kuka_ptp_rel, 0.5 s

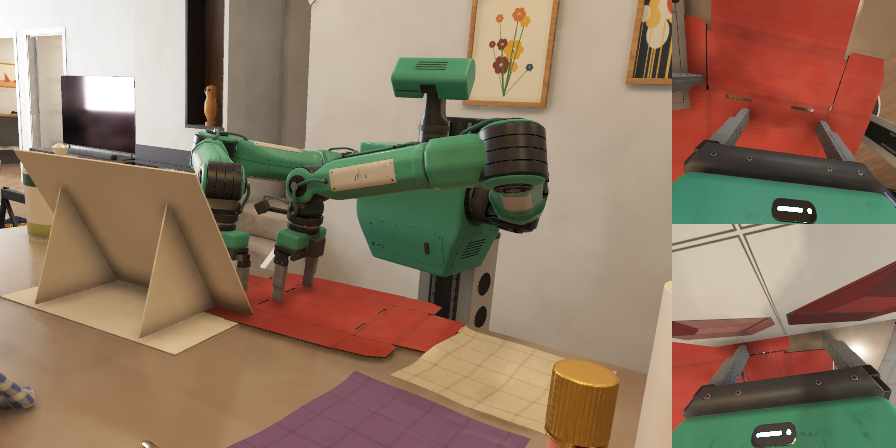R joints 99 19 -97 82 -85 83 -134, 665 -34 940, 10 3 -99, 29 -96 0, 110. L joints 111 25 -108 109 104 -68 6, 521 28 941, 4 -13 -99, -96 -29 0, 100. Torso joints 550. Base. Camera 1220 814 1286, -70 -68 -20, -70 71 6

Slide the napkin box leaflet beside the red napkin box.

R: PTP_REL {A1 -0.07, A2 -0.03, A3 0.00, A4 -0.22, A5 0.04, A6 0.01, A7 -0.19}
L: PTP_REL {A1 -1.33, A2 -0.22, A3 -0.69, A4 -0.08, A5 -1.46, A6 0.91, A7 0.30}
